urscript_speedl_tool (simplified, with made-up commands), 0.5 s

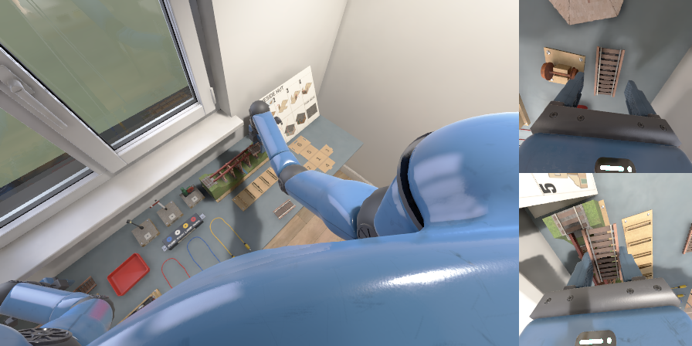R 0 762 572, 0 100 0, 62 0 -79, 47. L -699 869 -30, 0 100 0, -73 0 69, 74. Base. Camera 919, 0 87 49, 100 0 0

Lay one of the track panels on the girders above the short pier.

right: speedl(in_tool([-0.024, -0.072, 0.036, 0.00, 0.00, -0.19]), a=5)
right: rq_move(154)
left: speedl(in_tool([0.001, 0.001, 0.003, 0.00, 0.00, -0.01]), a=5)
left: rq_move(53)
set_base([0.000, 0.000, 0.000])
